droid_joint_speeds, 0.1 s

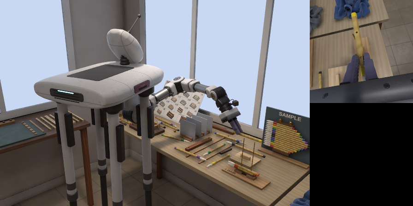R joints 20 107 81 105 85 56 -21, 315 -590 1032, -22 -61 -76, -94 33 0, 13. Torso joints 573. Base. Camera -1072 -856 1665, 83 45 -33, 48 -88 -1

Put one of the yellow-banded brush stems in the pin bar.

[0.14, -0.07, 0.09, -0.23, 0.01, -0.02, 0.14, 1.00, 0.000, 0.000, 0.000, 0.00]
